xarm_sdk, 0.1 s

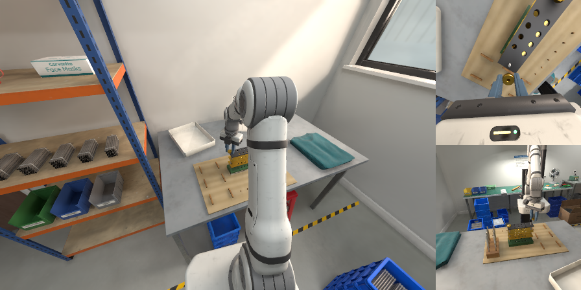R 577 -65 1017, 0 0 -100, -69 -72 0, 24. Base. Camera 7 132 1559, 75 -17 -64, -22 -98 0
arm.set_servo_cartesian([577.2, -65.2, 1017.0, 179.8, 0.1, -43.8])
arm.set_gripper_position(188)
base.move(0.0, 0.0, 0.0)

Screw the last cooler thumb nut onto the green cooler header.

arm.set_servo_cartesian([586.7, -80.0, 1021.3, 179.8, 0.1, -32.6])
arm.set_gripper_position(123)
